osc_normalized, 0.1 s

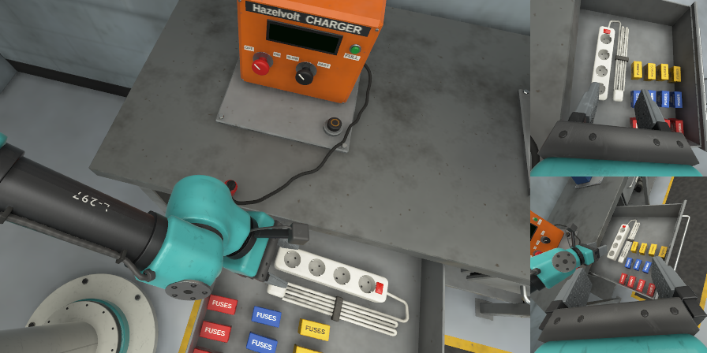R 521 -217 1114, 84 -1 -54, -17 -96 -24, 94. L 740 -96 921, 49 -51 -71, -69 -72 4, 56. Camera 667 -132 1451, 20 34 -92, 91 -41 4

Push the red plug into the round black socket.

[0.000, 0.000, 0.000, 0.000, 0.000, 0.000, -1.00, -0.119, 0.065, 0.037, -0.012, -0.020, 0.021, -0.15]
